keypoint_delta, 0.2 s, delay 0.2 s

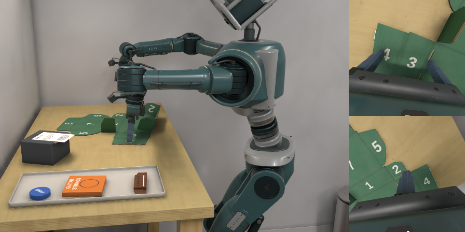R -230 427 1827, -13 99 5, 34 -1 94, 0. L -167 496 1493, -14 99 -1, -8 0 100, 110. Base. Camera 512, 0 27 96, 100 0 0

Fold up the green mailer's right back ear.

R489533508498500497497499507 L499513501501502501503498492 B500500500
